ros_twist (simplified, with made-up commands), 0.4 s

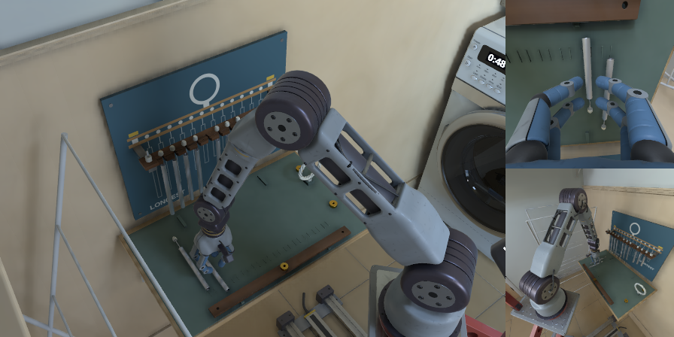R 765 -128 54, 10 -2 -100, 71 70 5, 18, tips 19 -17 146, 18 17 147, -18 17 146, -18 -17 147. Base. Camera 505 582 1165, 14 -69 -71, -98 -19 -1

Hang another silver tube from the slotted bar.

twist: {linear: {x: -0.008, y: 0.010, z: -0.034}, angular: {x: 0.03, y: 0.15, z: 0.01}}
gripper: {position: 0.017}
thumb: {thumb_x: 0.000, thumb_y: 0.000, thumb_z: 0.000}
index: {index_x: 0.000, index_y: 0.000, index_z: 0.000}
middle: {middle_x: 0.000, middle_y: 0.000, middle_z: 0.000}
ring: {ring_x: 0.000, ring_y: 0.000, ring_z: 0.000}
cmd_vel: {linear: {x: 0.000, y: 0.000}, angular: {z: 0.000}}
